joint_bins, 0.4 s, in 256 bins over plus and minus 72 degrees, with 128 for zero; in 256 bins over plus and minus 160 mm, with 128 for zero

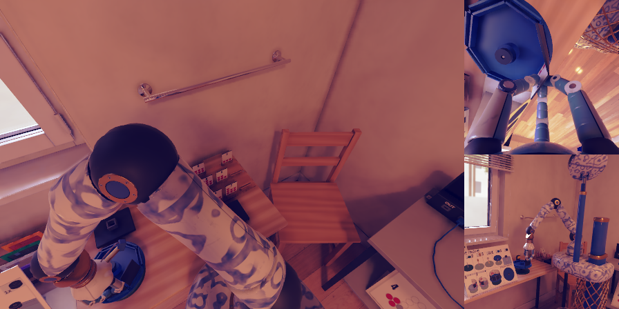R joints -35 31 24 116 -22 37 -106, 300 335 866, 2 0 -100, -100 1 -2, 5, tips 0 -12 147, 7 6 146, -7 6 146. Torso joints 523. Base. Head -29 46. Camera 10 112 1548, 61 -34 -72, -49 -87 0

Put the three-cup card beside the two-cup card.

136 115 131 135 134 127 126 36 128 122 128 133 131 128 123 130 129 128 128 128 128 128 128
